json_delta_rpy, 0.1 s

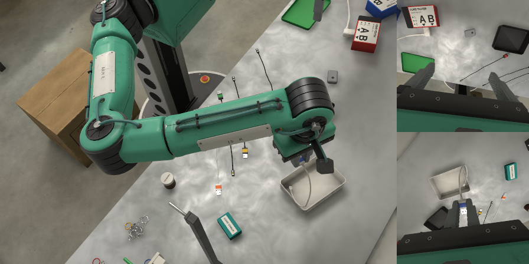R 638 -325 215, 1 1 -100, -53 -84 -1, 14. L 501 98 260, 0 0 -100, 0 -100 0, 110. Camera 756 -697 973, -39 36 -85, 82 56 -15

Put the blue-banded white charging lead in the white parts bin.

{"right": {"position": {"x": 14.2, "y": 0.4, "z": -9.3}, "rotation": {"roll": -0.1, "pitch": 0.1, "yaw": 6.9}, "grip": 0.00}}
